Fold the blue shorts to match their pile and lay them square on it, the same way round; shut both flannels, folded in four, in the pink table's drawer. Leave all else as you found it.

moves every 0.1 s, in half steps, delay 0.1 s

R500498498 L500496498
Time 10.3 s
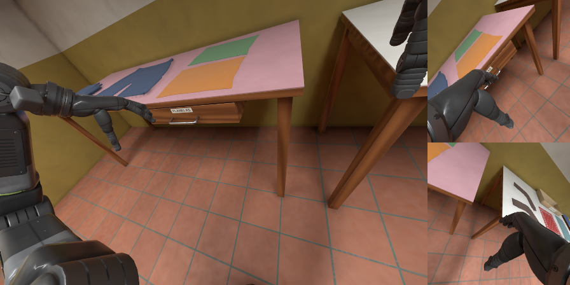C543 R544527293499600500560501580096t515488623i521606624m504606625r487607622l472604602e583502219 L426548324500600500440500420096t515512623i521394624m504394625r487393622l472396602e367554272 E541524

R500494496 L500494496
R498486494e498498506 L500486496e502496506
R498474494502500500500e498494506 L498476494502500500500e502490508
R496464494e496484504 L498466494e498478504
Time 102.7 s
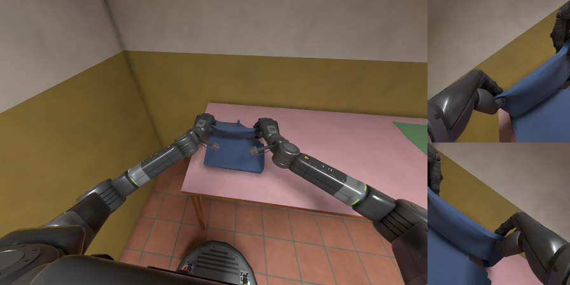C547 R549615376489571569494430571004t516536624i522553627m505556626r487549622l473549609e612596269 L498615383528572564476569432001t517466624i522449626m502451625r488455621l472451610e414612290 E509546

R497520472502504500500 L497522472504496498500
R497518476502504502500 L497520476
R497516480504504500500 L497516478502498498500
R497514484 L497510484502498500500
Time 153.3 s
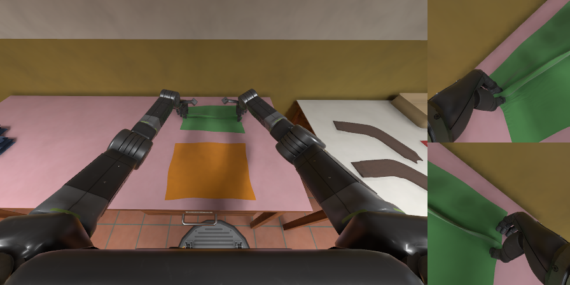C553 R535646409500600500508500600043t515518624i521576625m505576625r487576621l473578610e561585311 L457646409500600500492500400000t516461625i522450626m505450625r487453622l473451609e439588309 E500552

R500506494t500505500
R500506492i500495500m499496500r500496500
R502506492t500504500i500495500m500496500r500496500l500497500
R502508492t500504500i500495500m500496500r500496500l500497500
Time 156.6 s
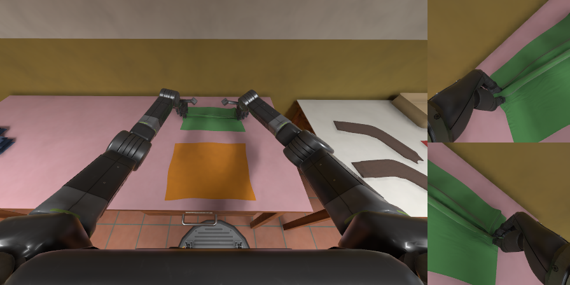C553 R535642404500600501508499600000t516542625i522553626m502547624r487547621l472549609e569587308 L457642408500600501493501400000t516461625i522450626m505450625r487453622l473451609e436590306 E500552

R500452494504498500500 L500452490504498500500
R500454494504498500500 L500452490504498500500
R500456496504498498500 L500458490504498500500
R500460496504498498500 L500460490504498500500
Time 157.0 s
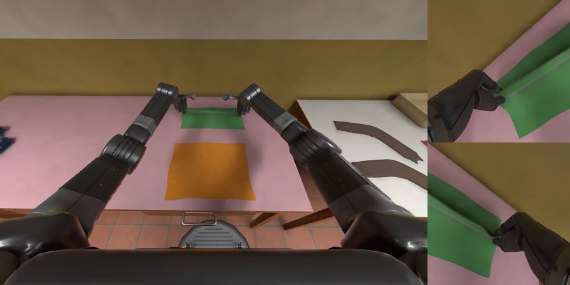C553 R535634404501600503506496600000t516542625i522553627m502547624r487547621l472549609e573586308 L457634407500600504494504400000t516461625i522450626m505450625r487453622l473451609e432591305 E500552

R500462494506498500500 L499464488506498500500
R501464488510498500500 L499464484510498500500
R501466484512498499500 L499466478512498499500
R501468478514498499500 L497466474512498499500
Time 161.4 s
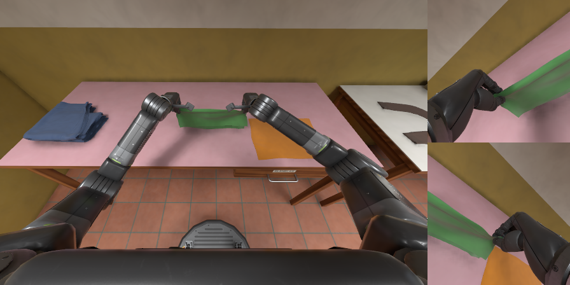C553 R536613383501594534501466594000t516542625i522553627m502547624r487547621l472549609e598592295 L457613383500594534501534406000t516461625i522450626m505451625r487453622l473451609e415609286 E500552

hold
hold
hold
hold
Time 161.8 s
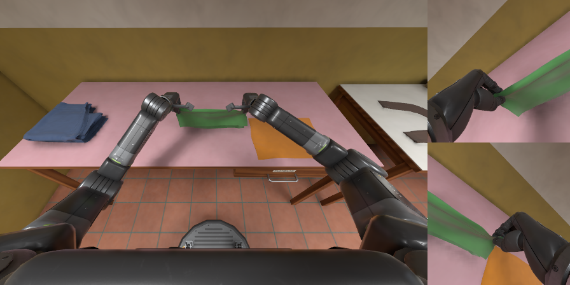C553 R535614383500594534501466594000t516542625i522553627m502547624r487547621l472549609e596592295 L456613383500594533501533406000t516461625i522450626m505451625r487453622l473451609e413609285 E500552

hold
hold
hold
hold
hold
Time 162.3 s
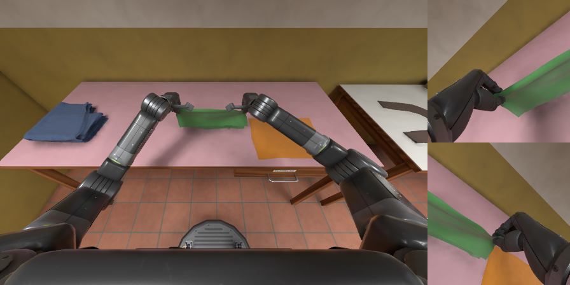C553 R535613383501594534501466594000t516542625i522553627m502547624r487547621l472549609e596592295 L457613383500594533501533406000t516461625i522450626m505451625r487453622l473451609e414609285 E500552

hold
hold
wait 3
R496498500502500500500 L496498498502500500500
R490498502504500500500 L490498498506500500500
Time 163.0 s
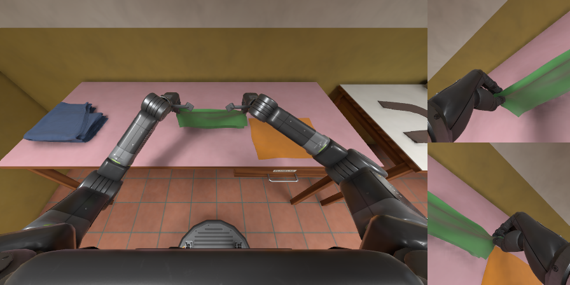C553 R535613383501594534501466594000t516542625i522553627m502547624r487547621l472549609e596592295 L457613383500594534501534406000t516461625i522450626m505451625r487453622l473451609e414609285 E500552

R484500503508498500500 L484502499508500500500
R480502501512498499500 L482504499512500499500
R480506499514498499500 L480506499514498499500
R482508497514498499500 L482508497514498499500
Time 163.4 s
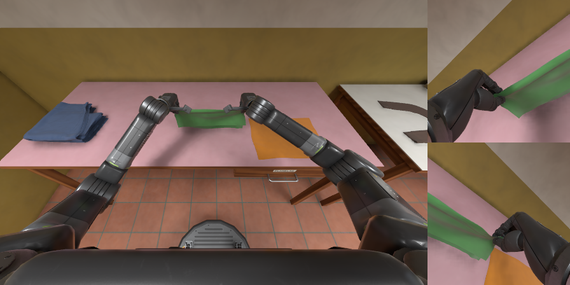C553 R532614384500592540500460592000t516542625i522553627m502547624r487547621l472549609e594594295 L454614383500592539501539408000t516461625i522450626m505451625r487453622l473451609e411611281 E500552

R486510493512498499500 L488510491512500499500
R489512484510500500500 L491512482510500500500
R493516474508500500500 L493514474508500500500
R495518470508500502500 L493518470508500500500
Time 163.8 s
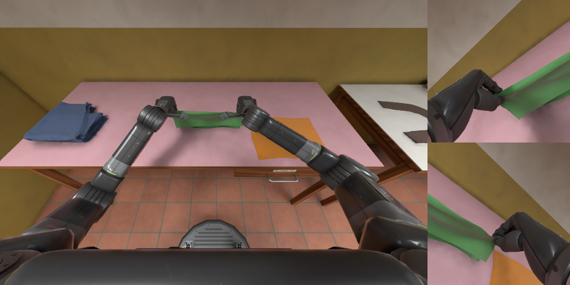C553 R529617381500588547499453588000t516542624i522553627m502547624r487547621l472549609e594598292 L451617380499588547501547412000t516461625i522450626m505451625r487453622l473451609e409614275 E500552

R496518468508500502500 L494518468508500500500
R498516468508500500500 L496518468508500500500
R499514470508500500500 L499514470508500500500
R499514470508500500500 L499514470508500500500
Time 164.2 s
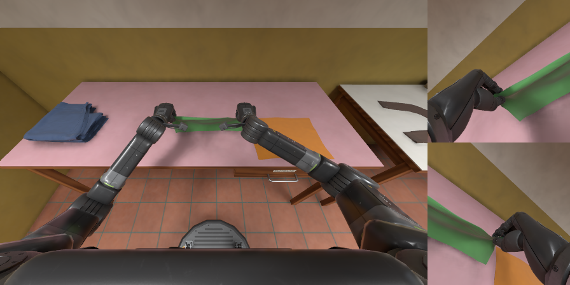C553 R529620376499585552499448585000t516542624i522553627m502547624r487547621l472549609e596602287 L451621375500586552501552414000t516461625i522450626m505451625r487453622l473451609e407617268 E500552

R499514470506500500500e509510480 L499512470508500500500
R499512470508500500500e509510482 L499512470508500500500
R501512472508500500500 L499514470508500500500
R499516472508500500500 L501514472506500500500
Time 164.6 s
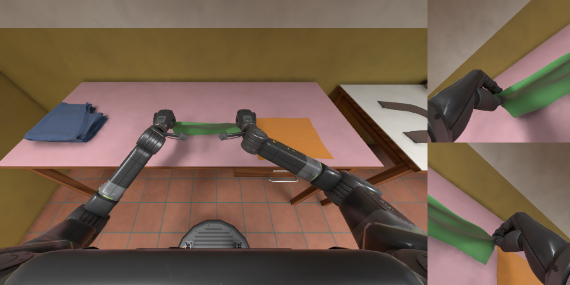C553 R529623371499583556499444583000t516542624i522553627m502547624r487547621l472549609e598605283 L450623370499583556501556417000t516461625i522450626m505451625r487453622l473451609e407621260 E500552

R499516472506500500500 L501514472506500500500
R499516472506500500500 L499514472506500500500
R501516474506500500500 L499518474506500500500e494508464
R499518474506500500500 L499518474506500500500
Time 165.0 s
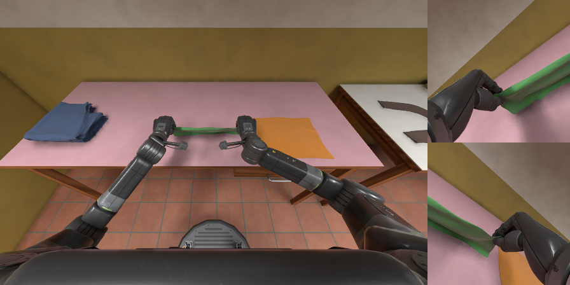C553 R529626366499580559499441580000t516542624i522553627m502547624r487547621l472549609e599608278 L451626365499581559501559419000t516461625i522450626m505451625r487453622l473451609e407623253 E500552

R499518476506500500500 L499518474506500500500
R499518474506500500500 L499518474508500500500
R499520474506500500500 L499520476508500500500
R499520476508500500500 L499520476506500500500
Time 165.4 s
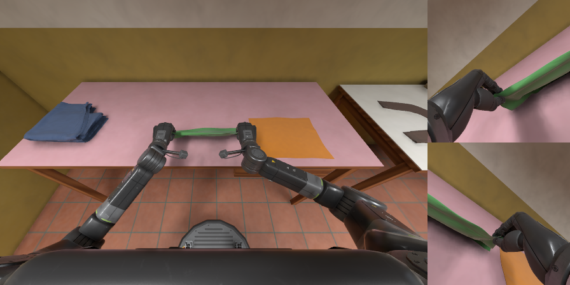C553 R529630361499578563499437578000t516542624i522553627m502547624r487547621l472549609e600610274 L451630360500578563501563422000t516461625i522450626m505451625r487453622l473451609e408625246 E500552

R499520476508500500500 L499520476506500500500
R499518476506500500500 L499520476506500500500
R499518476506500500500e503506482 L499520476506500500500
R499518476506500500500 L499518476506500500500
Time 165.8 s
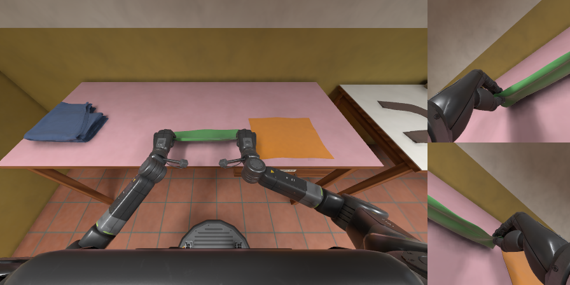C553 R529635356499574567499433574000t516542624i522553627m502547624r487547621l472549609e601613269 L451635355499575567501567425000t516461625i522450626m505451625r487453622l473451609e410627238 E500552

R501518476506500500500 L499518476506500500500
R501518474506500500500 L499518474506500500500e512506461
R499516474 L499516474506500500500e510504463
R499516474504500500500 L499514474
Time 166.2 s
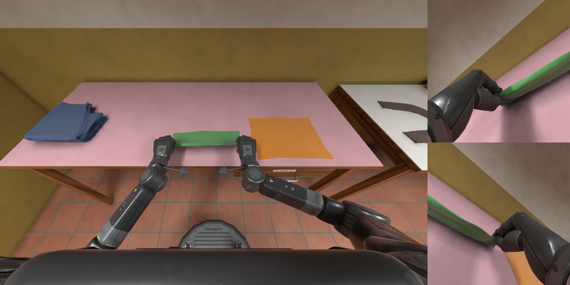C553 R529638351499572569499431572000t516542624i522553627m502547624r487547621l472549609e601614265 L451638350499572569501569428000t516461625i522450626m505451625r487453622l473451609e413628230 E500552

R499512478 L499512476
R499512480 L499512480502500500500
R499508484 L499508486
R500506490 L500506490
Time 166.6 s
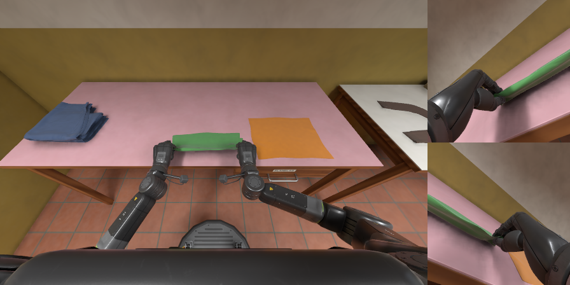C553 R529641347499571570499430571000t516542624i522553627m502547624r487547621l472549609e602615262 L451641346499571571501571429000t516461625i522450626m505451625r487453622l473451609e415628225 E500552

R500502496
hold
hold
hold
L500500500
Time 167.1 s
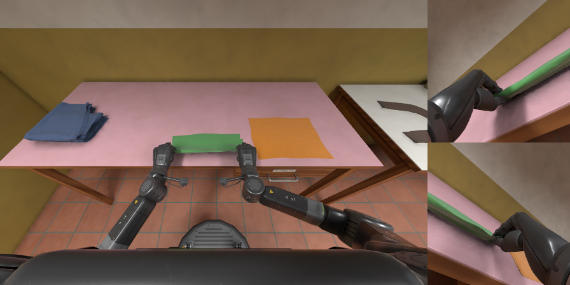C553 R529641346499571570499430571000t516542624i522553627m502547624r487547621l472549609e602616262 L451641345499571571501571429000t516461625i522450626m505451625r487453622l473451609e415628224 E500552

hold
R500500504502500500500
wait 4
R500498502t504536480i496475488m502493496r500501500 L500498502t504463480i497522489m500509495r500499500l499499500
R500496504t502522489i498486494m502500499r500506501l499506501 L500496504t502476489i498510495m500501498r500494500l499495500
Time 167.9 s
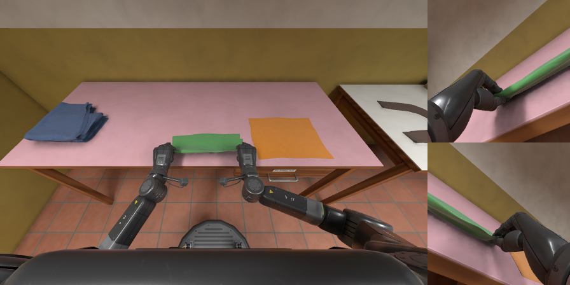C553 R529641346499570571499429570000t516542624i522553627m502547624r487547621l472549609e602616262 L451641345499571571501571429000t516461625i522450626m504451625r487453622l473451609e415628224 E500552

R500494504t500499497i499503498m501512501r499513501l499511501 L500494504t500498497i499493500m500490500r500487500l499487501
R500494504t499486500i499510500m501516502r500514500l500516500 L500494504t499511500i500485500m500488500r500484501l500482500
R500494504t499484501i498516500m501515501r501509500l501511499 L500494504t499514501i500486500m500485501r501490500
Rt500486502i498511500m501510501r501508500 L500494504i500490500r500493500l501494499
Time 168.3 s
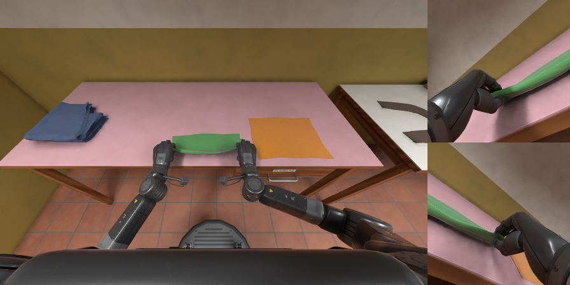C553 R529640347499570571499429570016t515532624i522563626m504562625r487561622l472564610e602615262 L451640345499571571501571429015t515468624i521437626m504438625r488438622l472434610e415628225 E500552

R500496502t500495500i499503499m500504500l501504500 L500494504t500505500i500497499m500495500l500497500
R500496502 Lt501500500m499500500l500499500
R500496504t500501500m500499500 L500496502i500501500m500501500
R500498502
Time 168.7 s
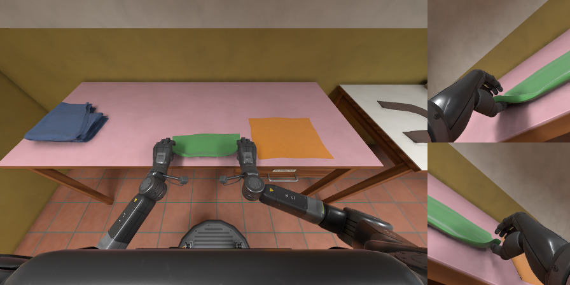C553 R529640347499570571499429570024t515527624i521566625m504566625r488566622l473568610e602615263 L451639346499571571501571429023t515472625i521434625m504434625r487434622l472432609e414628225 E500552

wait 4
L500500502
L500502504
hold
hold
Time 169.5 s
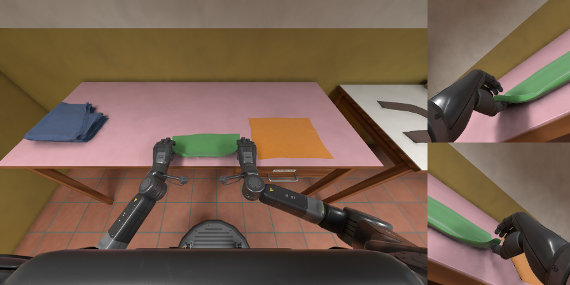C553 R529640347499570571499429570023t515528624i521566625m504566625r488566622l473568610e602615263 L451640346499571571501571429022t515472625i521435625m504434625r487434622l472432609e414628226 E500552

L500498502
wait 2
R500498496 L500500496
R500498492 L500500492
R499498484 L499498484
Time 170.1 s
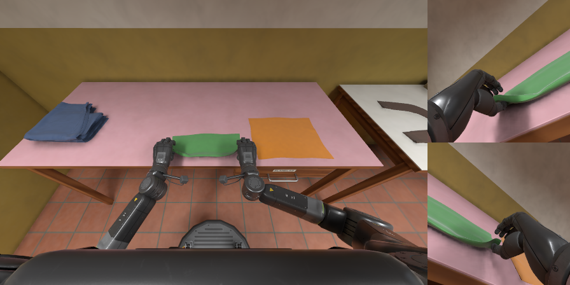C553 R529639347499570571499429570023t515528624i521566625m504566625r488566622l473568610e602615262 L451640346499571571501571429022t515472625i521435625m504434625r487434622l472432609e414628225 E500552

R499500480e506498494 L497498478
R501498474498502500500 L497498474
R501496472 L497498472
R501496470498500500500 L497498470498500500500
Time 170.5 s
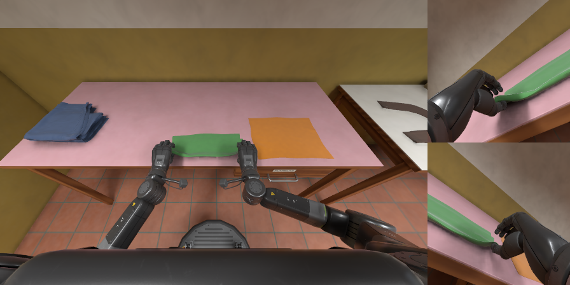C553 R529639342499571571500429571023t515528624i521566625m504566625r488566622l473568610e603615260 L451639341499571571501571429022t515472625i521435625m504434625r487434622l472432609e414627220 E500552

R500496468496500500500 L495496468496500500500
R504494466494500500500 L492492466494500500500
R504492468494500500500 L493490468494500500500
R507488478492500500500 L491488478492500500500
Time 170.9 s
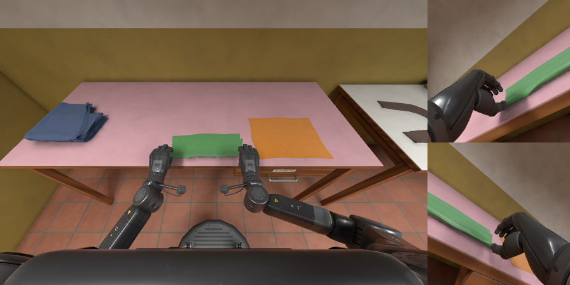C553 R530638334499573568499432573023t515528624i521566625m504566625r488566622l473568610e605615257 L450638334500573569501569427022t515472625i521435625m504434625r487434622l472432609e411625215 E500552

R508488490490500500500 L490488490490500500500
R510488500486498501500 L488486501486500501500
R512486503482498501500e519478515 L488486505484502501500e450480540
R514484505482498499500 L486486505482502503500
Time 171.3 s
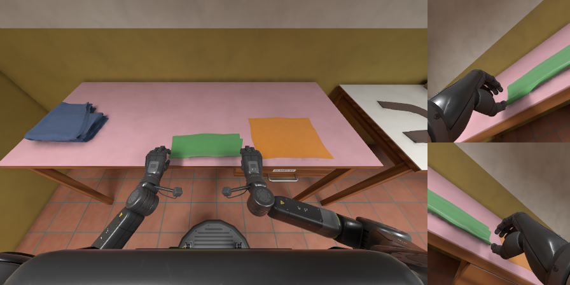C553 R532636333499578563499437578023t515528624i521566625m504566625r488566622l473568610e608612258 L448636332500578563501563422022t515472625i521435625m504434625r487434622l472432609e403621218 E500552

R514484503482498499500 L484484505482502503500
R516482503482498501500 L482482505482502501500
R518482503482498501500 L480482505482504501500
R520480505482498501500 L478480507482502501500
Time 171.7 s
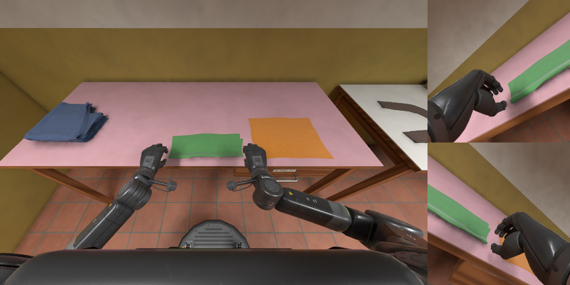C553 R535633333499585552498448585023t515528624i521566625m504566625r488566622l473568610e612608261 L445633332500585553499553415022t515472625i521435625m504434625r487434622l472432609e394616226 E500552

R520480505482496499500 L476480509482502503500
R520480505482496499500 L474480507482502503500
R522478505484498501500 L472478507482502503500
R526478507482498501500 L470476509482502501500
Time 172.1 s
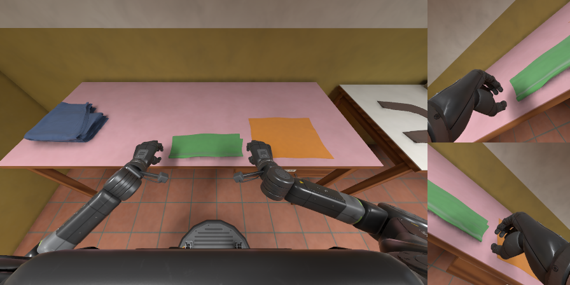C553 R540629333498592540495460591023t515528624i521566625m504566625r488566622l473568610e616602263 L439629332500591540497540409022t515472625i521435625m504434625r487434622l472432609e385609233 E500552

R528476509482498501500 L471476511482502501500
R528478509482498499500 L469476511482502501500
R528478509484498499500 L469476511484502501500
R528476509484498501500 L467476512484502501500
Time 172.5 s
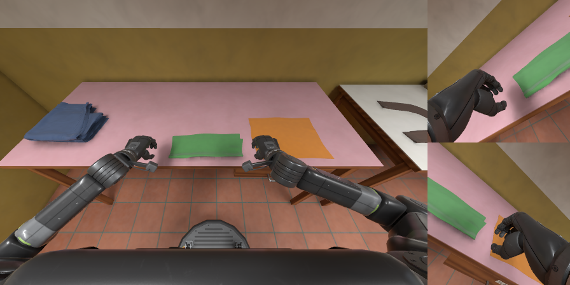C553 R545625334499595530494470595023t515528624i521566625m504566625r488566622l473568610e620595266 L433625333501595530496530405022t515472625i521435625m504434625r487434622l472432609e378600239 E500552

R524478509486498501500 L470480509486502501500
R518482507490498500500 L478482509490502502500
R514488503492498500500e510478504 L484488507492502500500
R508492502496500500500e506484504
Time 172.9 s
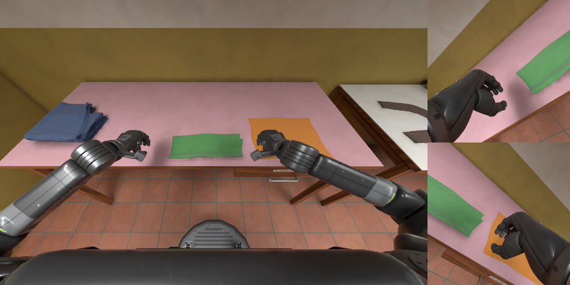C553 R549621336498598521492479597023t515528624i521566625m504566625r488566622l473568610e623589267 L428621335501598521494521402022t515472625i521435625m504434625r487434622l472432609e374594242 E500552

R504498502
L500498500
hold
hold
hold
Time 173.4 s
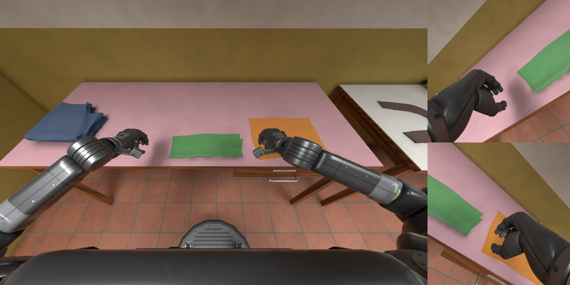C553 R550621336499598520492480598023t515528624i521566625m504566625r488566622l473568610e623588267 L427621335502598521494521402022t515472625i521435625m504434625r487434622l472432609e374593242 E500552

R500500504498496500500 L512498501
R500500508498492498500 L526500501498500502500
R501498516498486498500 L542500500496500502500
R501500520496480496500 L554498501494502500500
R499500524494474496500 L566498501494502500500
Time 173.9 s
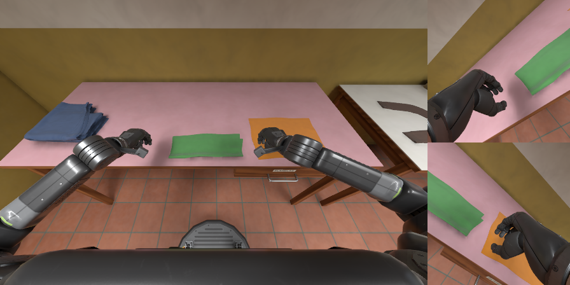C553 R549621339498598518483482597023t515528624i521566625m504566625r488566622l473568610e624587268 L434621335501598518494518402022t515472625i521435625m504434625r487434622l472432609e379599248 E500552

R499502524494472496500 L574500501494502502500
R497502524494470496500 L578500500494502502500
R497504524494470496500 L576500502492502500500
R495502526494470496500 L576502500492502500500
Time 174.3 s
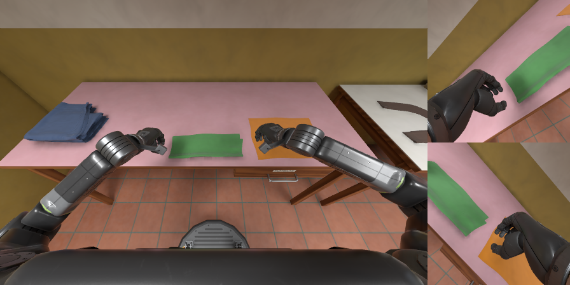C553 R549622343498599514463487592023t515528624i521566625m504566625r488566622l473568610e624584270 L449622336500599514492514401022t515472625i521435625m504434625r487434622l472432609e390608260 E500552

R495504524494470496500 L574502501492502500500e563524555
R495504524494470496500 L574502501494502500500e563520553
R495504522494470496500 L572504501494502502500e564518547
R495504522494470496500 L572504501492502502500
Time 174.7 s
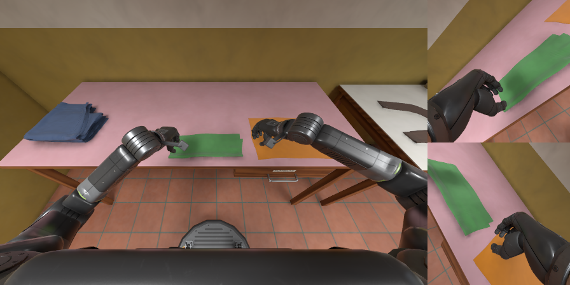C553 R547623348499600509445492583023t515528624i521566625m504566625r488566622l473568610e622582274 L464622337500600509491509401022t515472625i521435625m504434625r487434622l472432609e402613271 E500552

R493506520494470496500 L572504501492502500500
R493508520494470496500 L572504501492502500500
R493506520496470496500 L570504499494502500500
R493508520496470496500 L568504499494502500500
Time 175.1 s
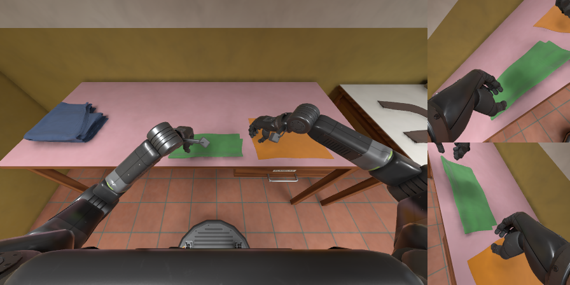C553 R546625352500600505428497570023t515528624i521566625m504566625r488566622l473568610e619581279 L479624337499600503490503401022t515472625i521435625m504434625r487434622l472432609e416615279 E500552

R491508518494470494500 L568506499494502500500
R491508518494470494500 L566506501492502500500
R491508516494470496500 L568506501492502500500e559494527
R493510516494470496500 L568508499494502500500e546480536
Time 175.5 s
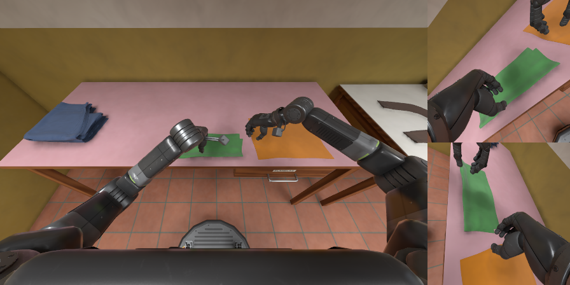C553 R544627356503600501415502553023t515528624i521566625m504566625r488566622l473568610e614582285 L493625338499600498488498401022t515472625i521435625m504434625r487434622l472432609e428615285 E500552

R491510516494470494500 L566508499494502500500e534468542
R491512516496470494500 L564508499494502500500e532460547
R489512515496470496500 L562508501494502500500e534460542
R491518514496470496500 L562514499494502500500e541474528
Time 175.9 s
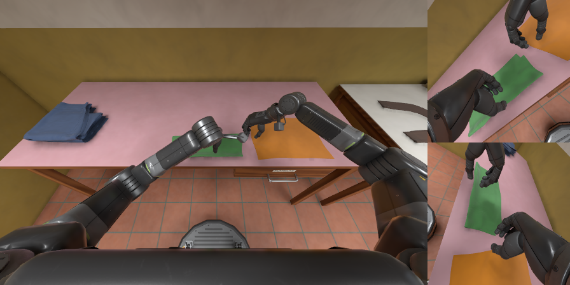C553 R543629359506600498407506537023t515528624i521566625m504566625r488566622l473568610e608582292 L505627339498600494487494401022t515472625i521435625m504434625r487434622l472432609e434608294 E500552

R489522515498470496500 L562520499494502500500e551488514
R489530513500470496500 L562530499494502500500
R488532511500470496500 L560536501494504500500
R490534510500472496500 L554536499
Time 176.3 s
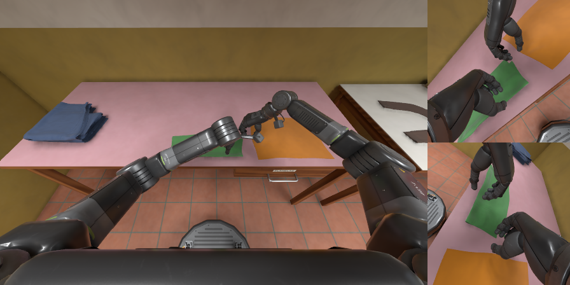C553 R541635362509600499402509516023t515528624i521566625m504566625r488566622l473568610e600584297 L517632340498599489486489402022t515472625i521435625m504434625r487434622l472432609e445606296 E500552

R490530508500476498500 L546534498496502500500
R490522504500482498500 L534524498e528494501
R492516502500488498500 L524516499498502500500e518488507
L512506499e508490506
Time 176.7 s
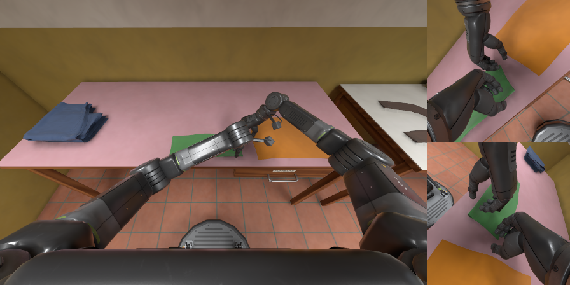C553 R540641363510599500401510501023t515528624i521566625m504566625r488566622l473568610e594585300 L526639340497599487485486402022t515472625i521435625m504434625r487434622l472432609e451605296 E500552

R498500500500498500500
hold
hold
hold
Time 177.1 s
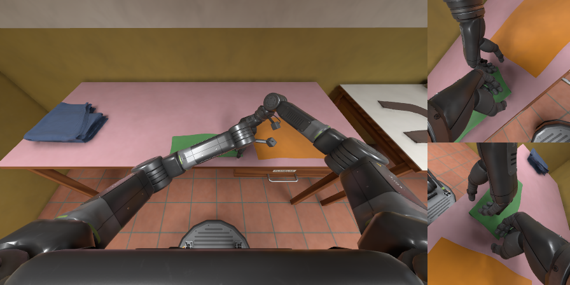C553 R539642364510599500401510499023t515528624i521566625m504566625r488566622l473568610e594586300 L528640341497599486484486402022t515472625i521435625m504434625r487434622l472432609e452605297 E500552

hold
L496498498
R498496496 L496496496
hold
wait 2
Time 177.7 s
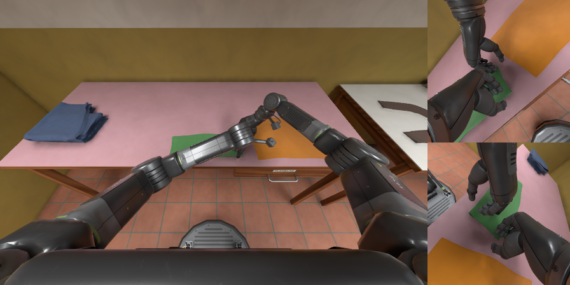C553 R539642364510599500401510499023t515528624i521566625m504566625r488566622l473568610e594586300 L527639340497599486484486402022t515472625i521435625m504434625r487434622l472432609e451605297 E500552

R498500498
R498506498
R498512498
R498514498 L498498498
R498514498
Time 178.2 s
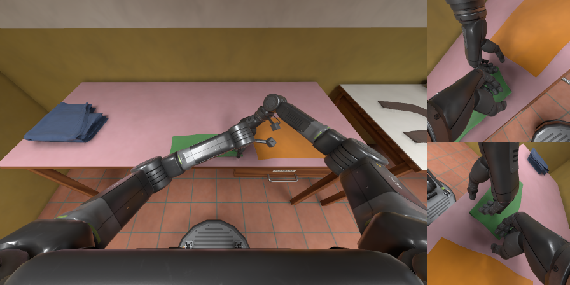C553 R539643364510599500401510499023t515528624i521566625m504566625r488566622l473568610e593587300 L527639340497599486484486402022t515472625i521435625m504434625r487434622l472432609e451605297 E500552

R498512498
R498508498
R500506498
hold
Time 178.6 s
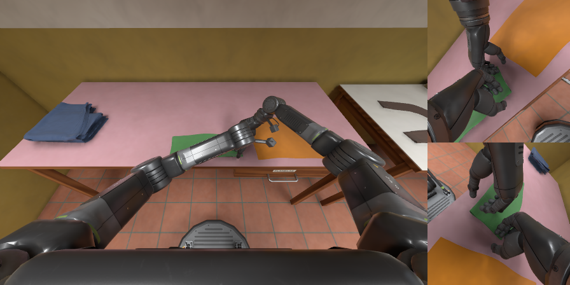C553 R539645364510600500400510499022t515528624i521565625m504565625r488566622l473568610e593587300 L527639340497599486484486402022t515472625i521435625m504434625r487434622l472432609e451605297 E500552

R502504498
Rm500501500
hold
R500502496i501502501
Rm500501501
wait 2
Ri500502501
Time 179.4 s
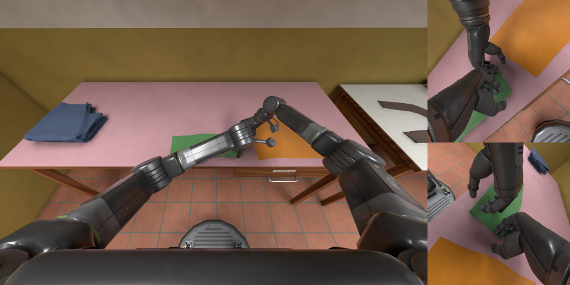C553 R539645364510600500400510499023t515528624i521565625m504566625r488566622l473568610e593587300 L527639340497599486484486402022t515472625i521435625m504434625r487434622l472432609e451605297 E500552

L498504500
L498510500
Ri500503501 L498510502
L498508502
Rm500501500 L498510502
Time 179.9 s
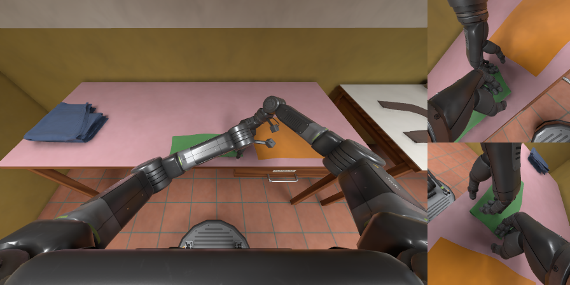C553 R539645364510600500400510499023t515528624i521565626m504566626r488566622l473568610e593587300 L527641341497599486484486402022t515472625i521435625m504434625r487434622l472432609e451606296 E500552

R500504498 L498510500
L498506500
Rm499500500
Ri500504500m500499500
